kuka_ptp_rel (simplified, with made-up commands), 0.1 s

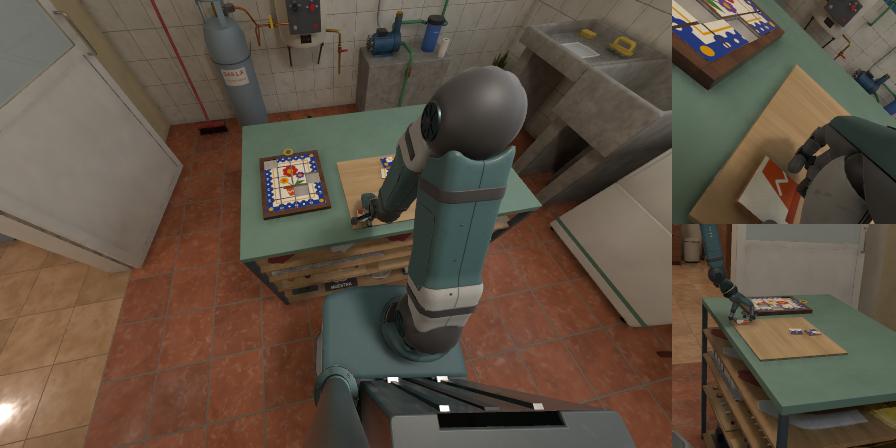R joints -6 24 144 -25 1, 452 55 17, 0 1 -100, 100 9 0, 33, tips 15 14 109, 15 80 110, 6 44 74. Torso joints 608. Base. Camera 7 172 723, 50 -1 -87, -2 -100 0

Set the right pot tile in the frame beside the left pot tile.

PTP_REL {A1 0.01, A2 0.46, A3 -0.24, A4 -0.18, A5 -0.01}
GRIP(32.9)
